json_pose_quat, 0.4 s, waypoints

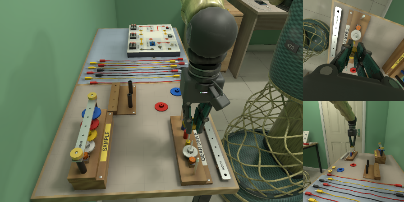R 647 247 127, 0 0 -100, 99 -13 0, 14. Camera 817 577 499, -14 -75 -65, -98 18 1
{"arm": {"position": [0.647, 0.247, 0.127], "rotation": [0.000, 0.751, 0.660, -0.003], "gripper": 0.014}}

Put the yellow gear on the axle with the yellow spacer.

{"arm": {"position": [0.651, 0.259, 0.117], "rotation": [-0.002, 0.749, 0.662, 0.003], "gripper": 0.000}}
